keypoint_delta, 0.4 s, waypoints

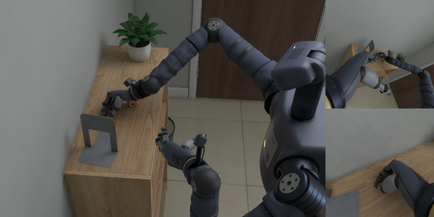R -220 1137 1257, -50 73 -47, -68 0 73, 3, tips 16 33 124, 16 59 125, 7 44 70, -10 40 62, -21 40 55. L 58 888 900, 27 23 93, 96 -11 -25, 96, tips 15 12 123, 21 -106 124, 4 -106 125, -13 -107 122, -28 -104 102. Camera 1150, 0 66 75, 100 0 0

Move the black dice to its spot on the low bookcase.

R505480500497500503503500497t500510497i501490497m500500495r500501495l500500497 L500500500
